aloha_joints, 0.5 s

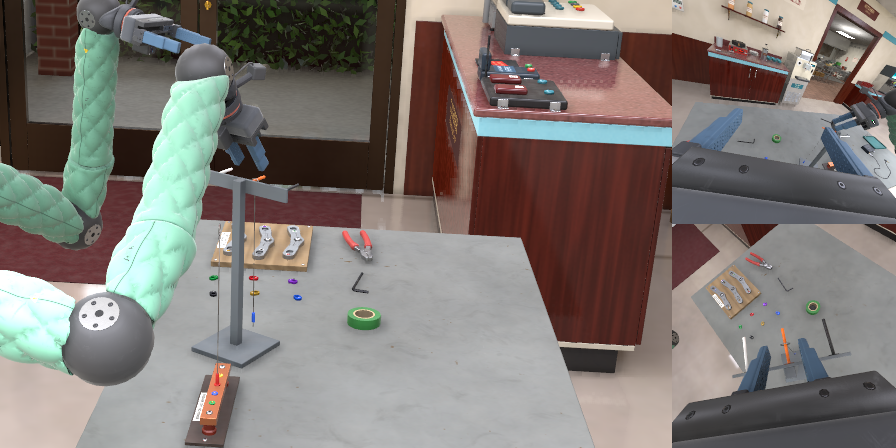R joints 83 13 -59 106 -105 87 24, 686 219 1142, 25 54 -81, 90 -43 0, 40. L joints 21 51 46 136 -100 88 16, 504 539 1265, 94 -28 -18, -27 -96 9, 110. Torso joints 560. Camera 1017 -1559 1684, -9 94 -34, 99 12 5
[0.367, 0.899, 0.809, 2.371, -1.750, 1.531, 0.283, 1.00, 1.445, 0.219, -1.026, 1.857, -1.831, 1.519, 0.412, 0.36, 0.560]

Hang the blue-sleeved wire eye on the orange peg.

[0.367, 0.899, 0.808, 2.370, -1.751, 1.530, 0.282, 1.00, 1.527, 0.225, -0.963, 1.839, -1.740, 1.581, 0.419, 0.36, 0.560]
